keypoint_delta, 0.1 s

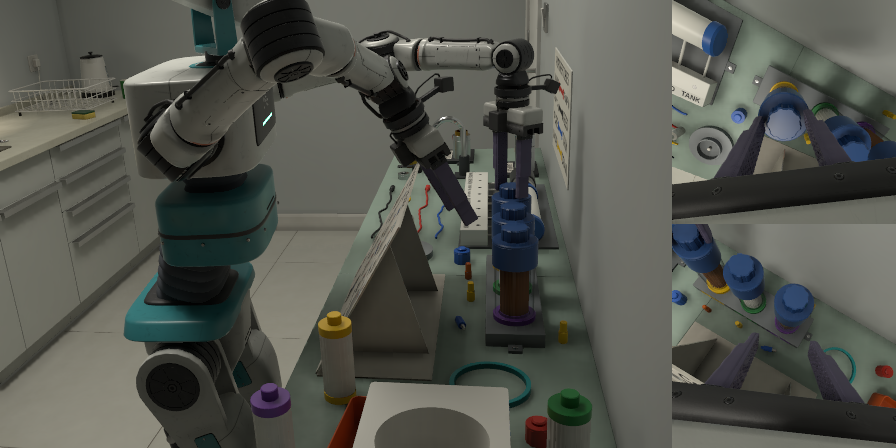R 180 405 1179, 46 88 9, 21 0 -98, 72. L 320 447 1412, -1 100 0, 41 0 -91, 57. Base. Camera 1444, -2 33 94, 100 7 0

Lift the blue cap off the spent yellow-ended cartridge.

R500500500 L499501501469499514535501482 B500500500
